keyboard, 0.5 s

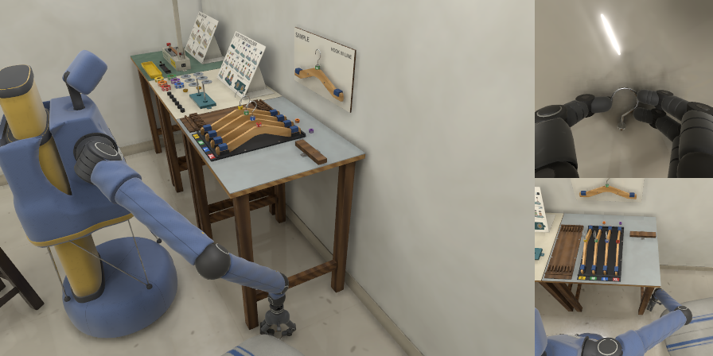R -12 1644 1197, 0 100 0, -100 0 -1, 33, tips 0 -29 158, 15 28 160, -15 26 160. Base. Camera 1651, -2 54 84, 100 4 0

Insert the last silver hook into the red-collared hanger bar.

> d1 r28 x15 thumb 0 1 1 index 0 -1 0 middle 0 -2 -1
